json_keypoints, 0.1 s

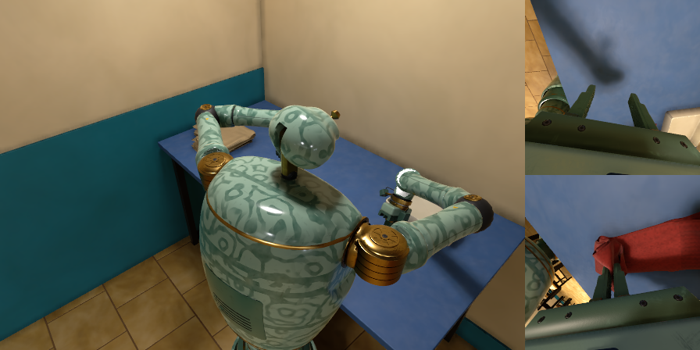R 439 -152 863, -48 4 -88, 81 -35 -46, 7. L 425 222 1002, 8 -5 -100, 87 -49 9, 60. Base. Camera -451 -370 1778, 61 52 -61, 63 -78 -4
{"right": {"points": [496.2, -157.1, 968.4, 427.7, -147.7, 869.4, 449.4, -156.9, 857.1]}, "left": {"points": [415.8, 227.1, 1121.2, 459.6, 202.2, 1005.2, 390.4, 241.1, 998.2]}, "base": [0.0, 0.0, 0.000]}

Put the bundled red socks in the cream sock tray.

{"right": {"points": [505.3, -168.0, 956.8, 433.7, -153.2, 860.9, 453.4, -160.3, 848.2]}, "left": {"points": [415.8, 227.1, 1121.1, 459.5, 202.2, 1005.1, 390.3, 241.2, 998.1]}}
